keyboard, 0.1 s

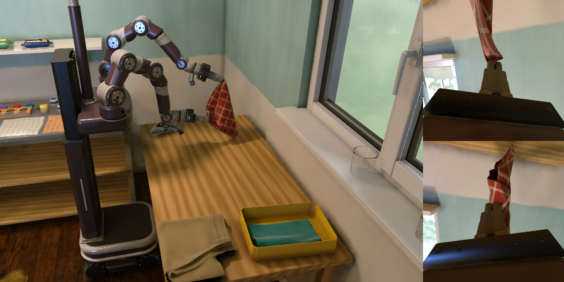R -19 903 1868, 95 20 24, -29 32 90, 2. L 57 701 1934, 92 39 -7, 17 -25 95, 2. Base. Camera 1074, 1 49 87, 100 -1 0

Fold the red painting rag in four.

R> d1 r1 s9 k2 q2 x2 L> a1 f2 w2 k4 q2 x1
